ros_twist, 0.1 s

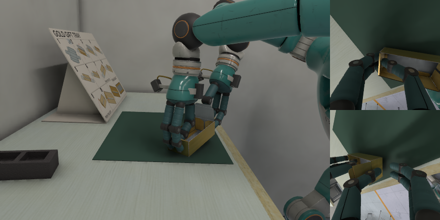R 554 -5 45, 38 28 -88, -64 -61 -47, 18, tips 0 -16 144, 12 19 146, -12 19 146. L 654 82 25, 6 6 -100, -73 -67 -8, 0, tips 0 -1 140, 12 -13 148, -12 -14 148. Base. Camera 801 589 234, -21 -94 -25, -98 21 3

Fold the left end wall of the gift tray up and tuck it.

right_twist: {linear: {x: -0.015, y: -0.017, z: -0.010}, angular: {x: 0.12, y: 0.16, z: 0.00}}
right_gripper: {position: 0.051}
right_thumb: {thumb_x: 0.000, thumb_y: 0.000, thumb_z: 0.000}
right_index: {index_x: 0.000, index_y: 0.000, index_z: 0.000}
right_middle: {middle_x: 0.000, middle_y: 0.000, middle_z: 0.000}
left_twist: {linear: {x: 0.000, y: 0.000, z: 0.000}, angular: {x: 0.00, y: 0.00, z: 0.00}}
left_gripper: {position: 0.000}
left_thumb: {thumb_x: 0.000, thumb_y: 0.000, thumb_z: 0.000}
left_index: {index_x: 0.000, index_y: 0.000, index_z: 0.000}
left_middle: {middle_x: 0.000, middle_y: 0.000, middle_z: 0.000}
cmd_vel: {linear: {x: 0.000, y: 0.000}, angular: {z: 0.00}}
